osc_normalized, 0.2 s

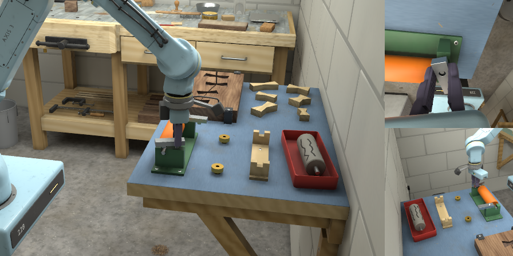R 516 113 84, 0 1 -100, 30 -95 -1, 19. Camera 683 -867 571, -12 90 -42, 99 15 3

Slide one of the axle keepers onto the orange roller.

[-0.016, 0.000, -0.005, 0.003, -0.003, -0.353, 1.00]
